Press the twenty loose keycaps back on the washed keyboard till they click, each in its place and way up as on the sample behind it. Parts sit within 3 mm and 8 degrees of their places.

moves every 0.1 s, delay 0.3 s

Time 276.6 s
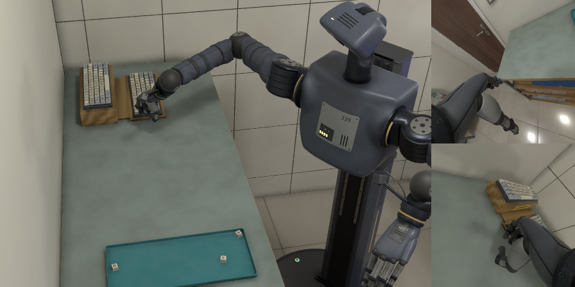C537 R441807680499600501418499557009t517529606i518564608m506543574r490540567l479539559e521753722 L593765477500600500567500574096t515512623i521394624m504394625r487393622l472396602e686742505

R509500472499481499500
R509500472499482499500
R508500471500482500500e497501499
R508500471500481500500
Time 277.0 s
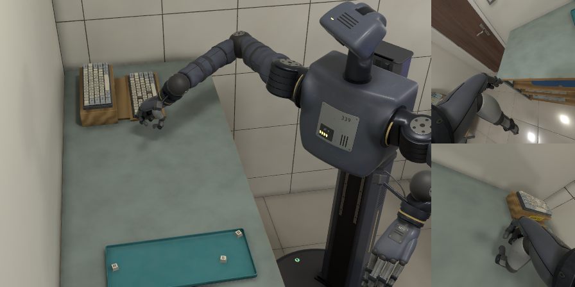C537 R444807669499600501406499535008t517530606i518564608m506543574r490540567l479539559e521752722 L593765477500600500567500574096t515512623i521394624m504394625r487393622l472396602e686742505

R508500472499481500500
R509500472499482500500
R510500472500482500500
R510500471500481500500
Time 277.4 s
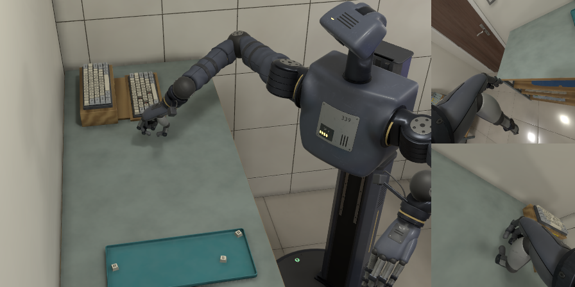C537 R448807656500600500400500507008t517530606i518564608m506543574r490540567l479539559e519752721 L593765477500600500567500574096t515512623i521394624m504394625r487393622l472396602e686742505

R509500472500481500500
R509499472500482500500e490500495
R510499472499482500500
R510500472499481500500
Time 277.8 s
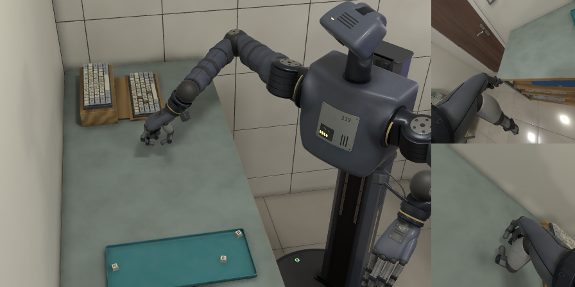C537 R452807642499600500403500475008t517530606i518564608m506543574r490540567l479539559e515749719 L593765477500600500567500574096t515512623i521394624m504394625r487393622l472396602e686742505

R510500473500481500500
R510500472500482500500
R511500472500482499500
R511500473499481499500
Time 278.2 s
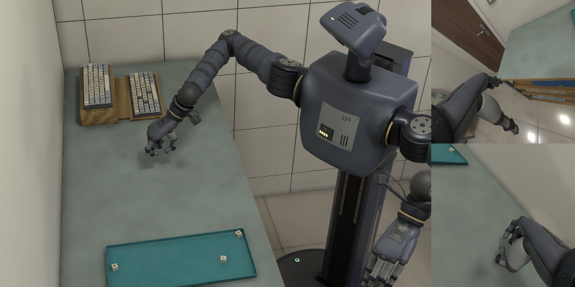C537 R457807630499600500414499449008t517530606i518564608m506543574r490540567l479539559e509748716 L593765477500600500567500574096t515512623i521394624m504394625r487393622l472396602e686742505

R511500473499481500500
R512500473500482500500
R512500473500482500500
R512500473500482500500
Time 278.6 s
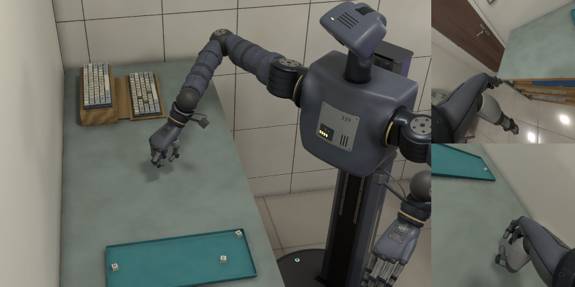C537 R461807619500600500429500429008t517530606i518564608m506543574r490540567l479539559e502746712 L593765477500600500567500574096t515512623i521394624m504394625r487393622l472396602e686742505

R512500473500482500500
R512500473499481500500
R512500473499481500500
R513500474500482500500
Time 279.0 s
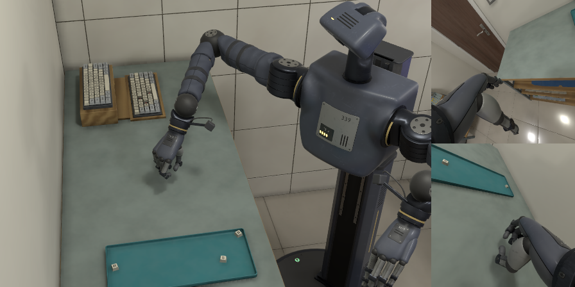C537 R466807607500600500452500413008t517530606i518564608m506543574r490540567l479539559e494744704 L593765477500600500567500574096t515512623i521394624m504394625r487393622l472396602e686742505

R513499474500482500500
R513499473500481499500
R514500473500481499500
R514500474500482500500e483492472 Le500500499
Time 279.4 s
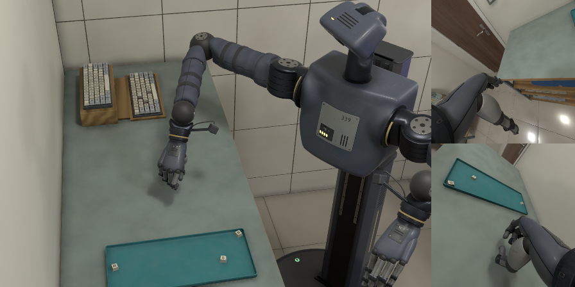C537 R472807595500600500478500402008t517530606i518564608m506543574r490540567l479539559e485742695 L593765477500600500567500574096t515512623i521394624m504394625r487393622l472396602e686742505

R514500474499482500500
R513499474499481500500
R514500474500481500500
R514500474500482500500
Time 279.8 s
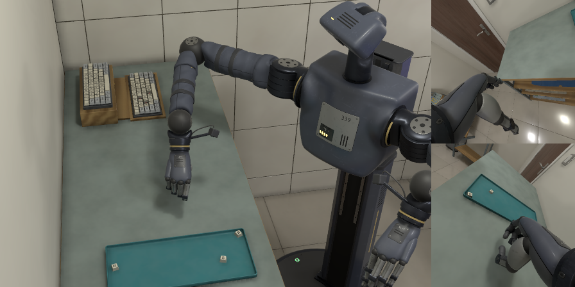C537 R478807582500600500510500401008t517530606i518564608m506543574r490540567l479539559e478739682 L593765477500600500567500574096t515512623i521394624m504394625r487393622l472396602e686742505

R514501474500482500500
R514500474500481500500e491498465
R514500474500481500500e496498480 Le501497501
R514499474500482500500e494503464
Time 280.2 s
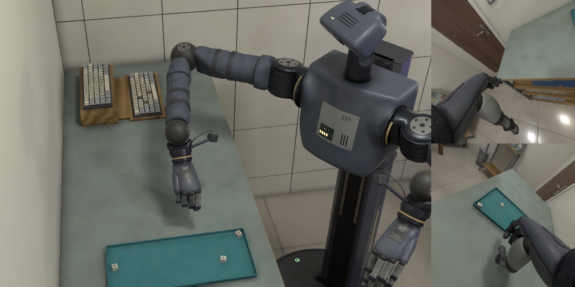C537 R484807571500600500535500406008t517530606i518564608m506543574r490540567l479539559e472739668 L593765477500600500567500574096t515512623i521394624m504394625r487393622l472396602e686742505

R514501473500482500500e496502460
R514502473500481500500
R514503473500481500500
R514504473499482500500
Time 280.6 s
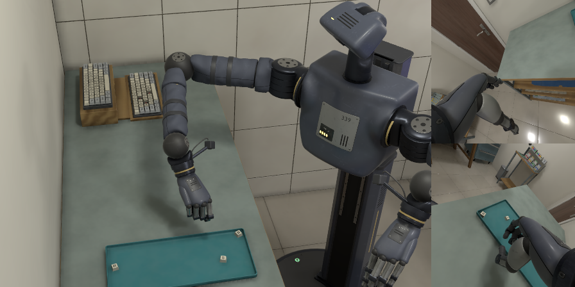C537 R490807560500600500560500420008t517530606i518564608m506543574r490540567l479539559e470739651 L593765477500600500567500574096t515512623i521394624m504394625r487393622l472396602e686742505

R514507475499482500500
R514509475500482500500
R514511474500482500500e510510456
R513511474500482500500e512508459 Le501496501
